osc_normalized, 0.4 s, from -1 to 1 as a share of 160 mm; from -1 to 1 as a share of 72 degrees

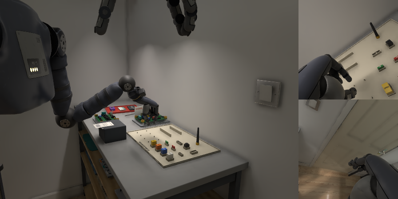R 400 -270 453, 0 0 -100, 100 0 0, 96, tips 15 -12 123, 21 106 124, 4 106 125, -13 107 122, -28 104 102. L 457 345 103, 4 2 -100, -89 -45 -5, 5, tips 15 -32 124, 16 -61 125, 6 -43 75, -10 -40 66, -21 -39 60. Base. Camera 390 -574 414, 6 97 -21, 100 -6 0

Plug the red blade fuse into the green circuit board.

[0.000, 0.000, 0.000, 0.000, 0.000, 0.000, -1.00, 0.000, 0.000, 0.000, 0.000, 0.000, 0.000, 0.000, 0.000, 0.000, 0.000, 0.000, 0.000, 0.000, 0.000, 0.000, 0.380, -0.439, -0.120, -0.012, 0.026, 0.030, 0.89, 0.000, 0.000, 0.000, 0.000, 0.000, 0.000, 0.000, 0.000, 0.000, 0.000, 0.000, 0.000, 0.000, 0.000, 0.000, 0.000, 0.000, 0.000]
